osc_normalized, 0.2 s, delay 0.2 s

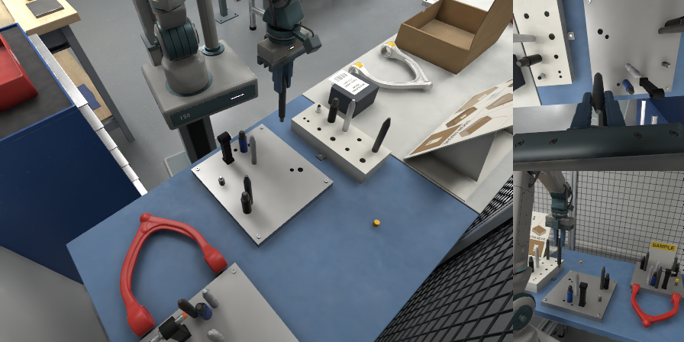R 447 145 262, 0 1 -100, 21 -98 -1, 18. Camera 934 -162 711, -53 24 -81, 47 88 -4

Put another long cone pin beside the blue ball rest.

[-0.136, -0.261, -0.009, 0.000, 0.000, 0.000, 1.00]
